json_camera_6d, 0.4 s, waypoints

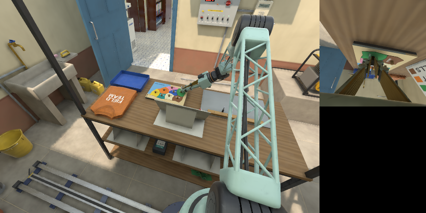R 217 -150 1228, -74 31 60, -26 69 -68, 11. Base. Camera 826, 0 -70 -71
{"arm": {"position": [0.217, -0.150, 1.228], "rotation": [0.623, 0.657, 0.425, -0.262, 0.687, -0.678], "gripper": 0.011}, "base": [0.000, 0.000, 0.000]}

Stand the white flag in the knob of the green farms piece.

{"arm": {"position": [0.217, -0.149, 1.229], "rotation": [0.622, 0.657, 0.426, -0.262, 0.687, -0.678], "gripper": 0.026}, "base": [0.000, 0.000, 0.000]}
